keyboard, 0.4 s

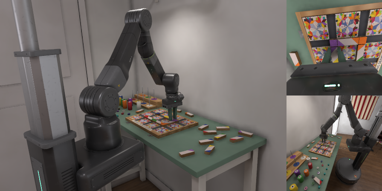R 141 448 1224, 0 100 0, -85 0 -53, 21. Base. Camera 478, -1 24 97, 100 6 0

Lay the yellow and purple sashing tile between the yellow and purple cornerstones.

> d1 z13
